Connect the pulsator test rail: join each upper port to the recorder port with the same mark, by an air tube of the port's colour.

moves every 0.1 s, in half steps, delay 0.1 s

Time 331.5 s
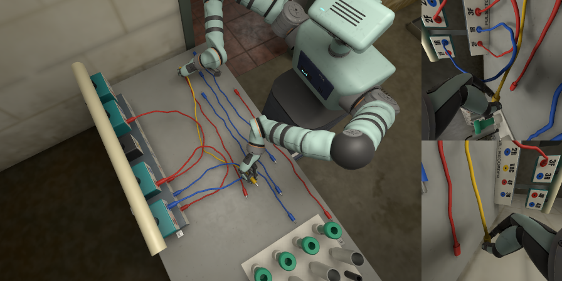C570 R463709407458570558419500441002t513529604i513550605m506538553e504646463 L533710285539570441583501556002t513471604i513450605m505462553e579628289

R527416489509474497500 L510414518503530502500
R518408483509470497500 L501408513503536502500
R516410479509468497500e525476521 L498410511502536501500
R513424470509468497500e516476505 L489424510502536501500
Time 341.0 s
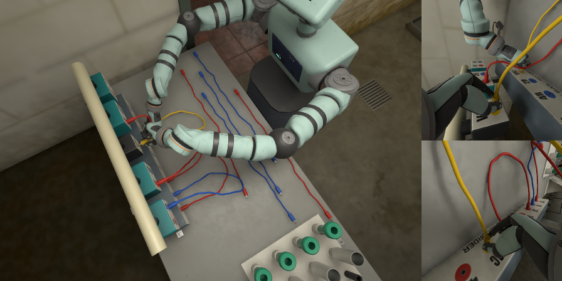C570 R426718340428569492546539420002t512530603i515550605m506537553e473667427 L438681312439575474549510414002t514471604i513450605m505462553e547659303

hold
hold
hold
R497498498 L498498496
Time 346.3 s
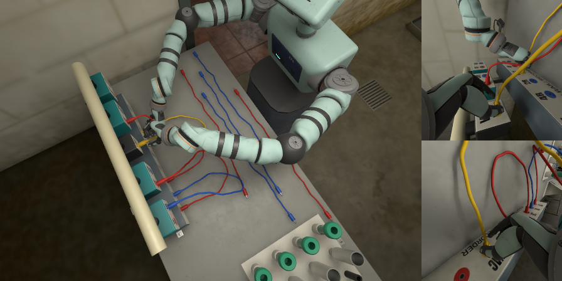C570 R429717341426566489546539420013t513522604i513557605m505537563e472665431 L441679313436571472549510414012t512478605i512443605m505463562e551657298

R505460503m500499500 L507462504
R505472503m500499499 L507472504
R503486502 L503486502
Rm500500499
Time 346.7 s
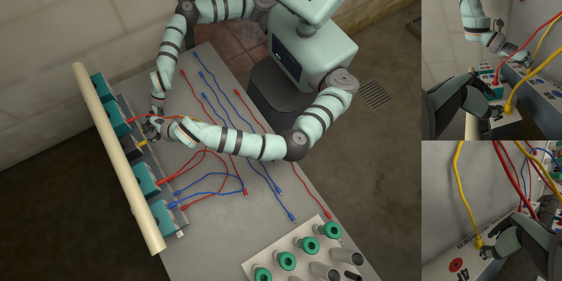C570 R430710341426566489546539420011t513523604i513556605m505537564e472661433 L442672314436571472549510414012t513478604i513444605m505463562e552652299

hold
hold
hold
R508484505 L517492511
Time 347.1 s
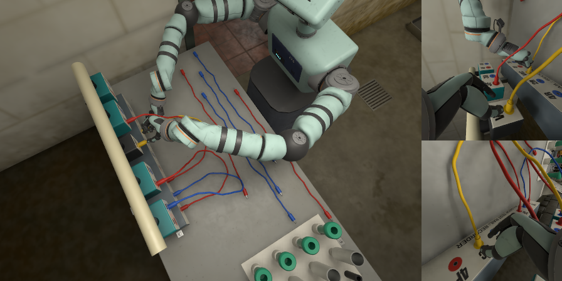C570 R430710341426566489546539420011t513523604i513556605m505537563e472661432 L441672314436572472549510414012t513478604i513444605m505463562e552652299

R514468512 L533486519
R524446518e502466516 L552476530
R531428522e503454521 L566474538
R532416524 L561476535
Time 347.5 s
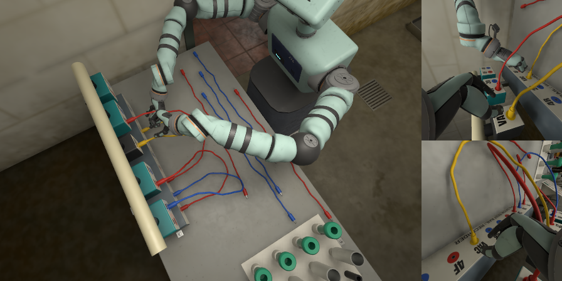C570 R433701344426566489546539420011t513523604i513556605m505537563e472656436 L449669318436571471550510414012t513478604i513444605m505463562e557648295

R529410521 L546482528
R525402516 L525488516
R522398514
R518406512
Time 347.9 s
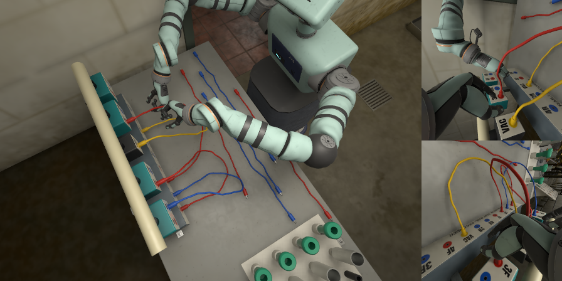C570 R439681348426566489546539420011t513523604i513556605m505537563e474645441 L457666323436571472549510414012t513478604i513444605m505463562e565643292

R518418509m500500499e517460497
R513446506e512474496
R507472504
R503490502
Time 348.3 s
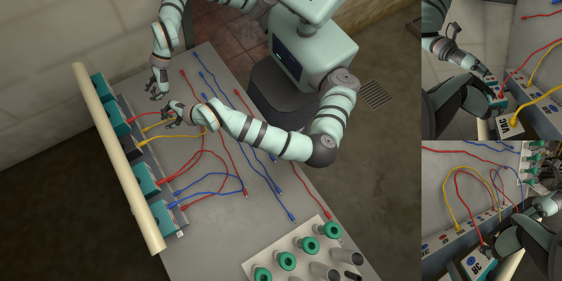C570 R442666350426566489546539420011t513523604i513556605m506537562e477637442 L458666323436571472549510414012t513478604i513444605m505463562e565643292

hold
hold
hold
hold
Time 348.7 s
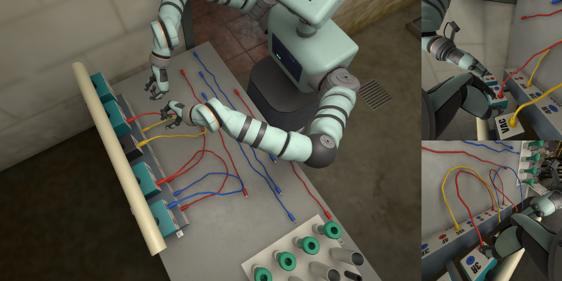C570 R442666350426566490546539420011t513523604i513556605m506537562e477636442 L457666323436572472549510414012t513478604i513444605m505463562e565643292

hold
B497503500
B490512499
B481524499
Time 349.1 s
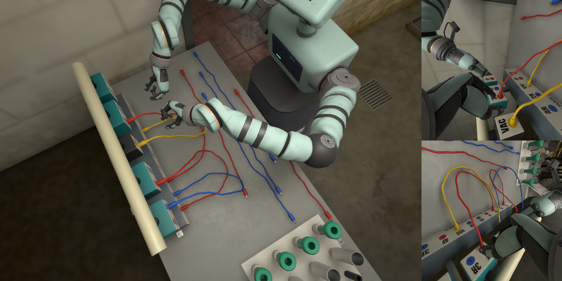C570 R442667350426567489546538420011t513523604i513556605m506537562e478636442 L458667323436572472549510414012t513478604i513444605m505463562e565643292

B473534498
B468539498
B468539498
B473534499
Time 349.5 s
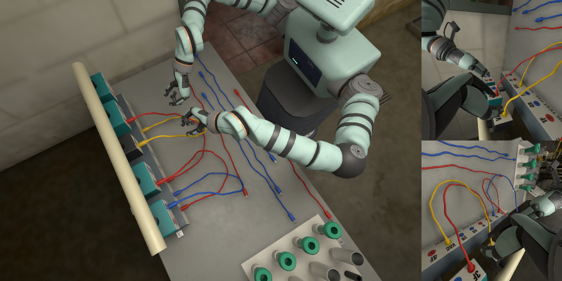C570 R462665343425566490545539420011t513523604i513556605m506537562e494636436 L477665316436571472549510413012t513478604i513444605m505463562e582643286

B480525499
B490512499
hold
hold
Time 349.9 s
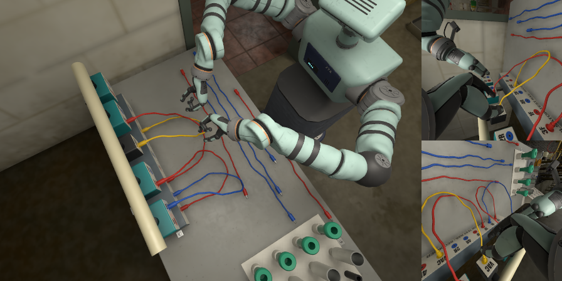C570 R472666339426566490545539420011t513523604i513556605m506537562e507637431 L487666312436571472549510413012t513478604i513444605m505463562e593643281

hold
hold
L513492499
hold
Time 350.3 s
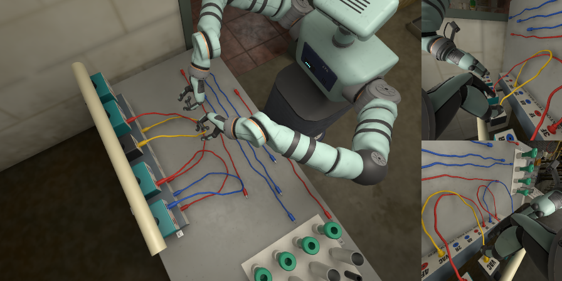C570 R472666339426566490545539420011t513523604i513556605m506537562e507636432 L487666313436571472549510413012t513478604i513444605m505463562e594643281

hold
hold
hold
R502498511499506502500 L508498498500494500500
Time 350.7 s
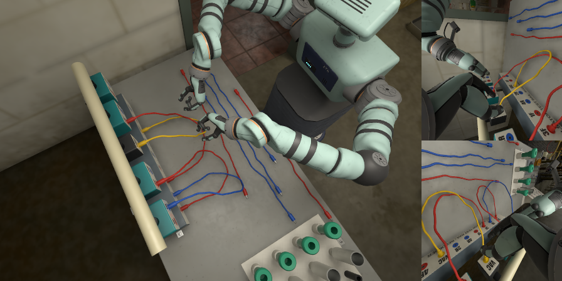C570 R471666339426566490545539420011t513523604i513556605m506537562e507636431 L486666313436572472549510413012t513478604i513444605m505463562e593643281

R502500523496512502500 L514500493500486500500
R499502535494520501500 L520502487498478499500
R494504549492528502500 L525504483498470496500
R493506555491532503500 L528506480499464497500
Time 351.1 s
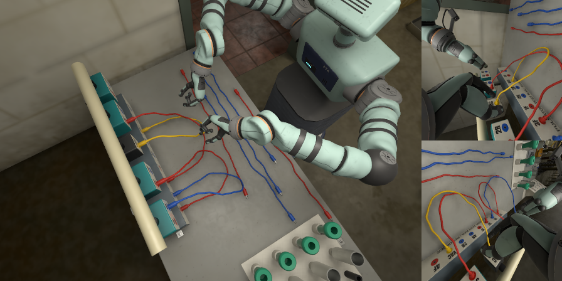C570 R471667345424565497535537414011t513523604i513556605m506537562e507635436 L490667310441572464560509420012t513478604i513444605m505463562e596640281

R493508558492534505500 L529506478498462499500
R494506556493534503500 L530506476499462497500
R493506555492534502500 L530506476499462497500
R492506557491534503500 L528506475499462497500
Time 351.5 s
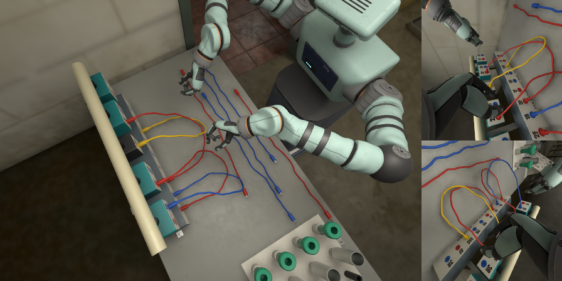C570 R469669358424563513510531405011t513523604i513556605m506537562e508633446 L496669304454572448580508440012t513478604i513444605m505463562e600634281

R492506557491534503500 L528506475499462497500
R493506555492534502500 L530506476499462497500e497482512
R493506555493534503500 L528506475498462496500
R493506558492534505500 L528506475498462496500
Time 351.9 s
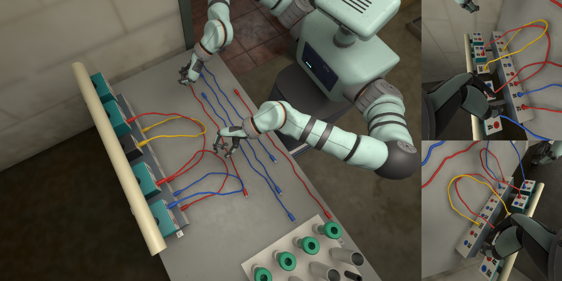C570 R466671371427563527485524404011t513523604i513556605m506537562e509632453 L503671298472573437594506466012t513478604i513444605m505463562e602631283

R492506557491534503500e507496519 L528506475499462497500
R492506557491534503500 L528506475499462497500
R493506555493534503500 L528506475497464498500
R493504555493536503500 L528506473497462498500
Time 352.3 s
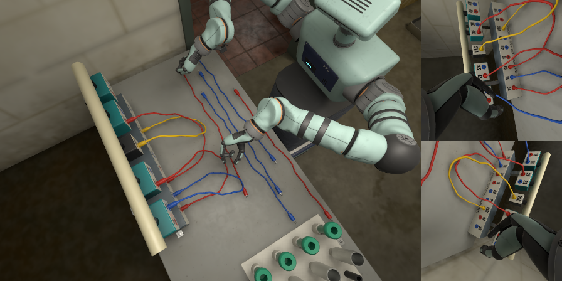C570 R464674386436564543457516411011t513523604i513556605m506537562e511632460 L510674291496572431600503497012t513478604i513444605m505463562e600627286

R492506557491536503500 L528506473499462497500
R492506557491534503500 L528506473499462497500
R492506557493534503500 L528506475498462496500
R492504557493534503500 L529506474498464496500
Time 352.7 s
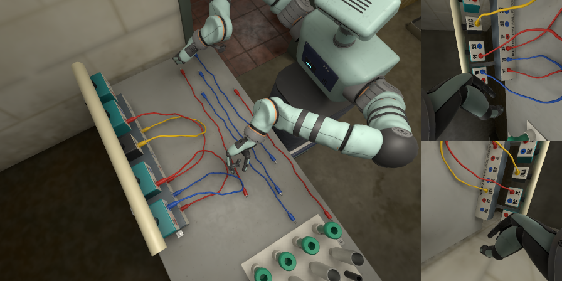C570 R462675397446565553437510423011t513523604i513556605m506537562e512632464 L516675285515571432597502523012t513478604i513444605m505463562e598626288

R492504557491534503500 L529506471498464499500
R493504555491534503500 L529506471498462499500
R491508554492532505500 L528508473499462497500
R493520548493528503500 L524522478499468497500e476500518
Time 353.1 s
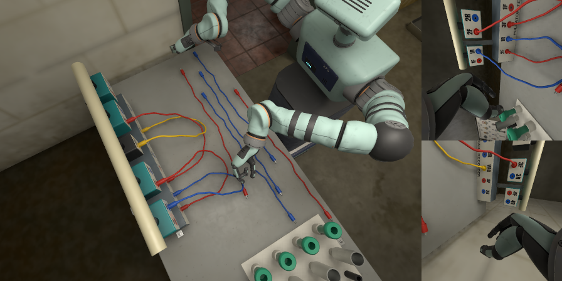C570 R460677410459568561419503442011t513523604i513556605m506537562e513633469 L522677279535571438587501549012t513478604i513444605m505463562e595624291

R495538537496524502500 L519540482498476499500
R497564522498514503500e489512491 L512564489498486499500
R502588508499506502500 L506588494
R503598499 L504600498500498500500
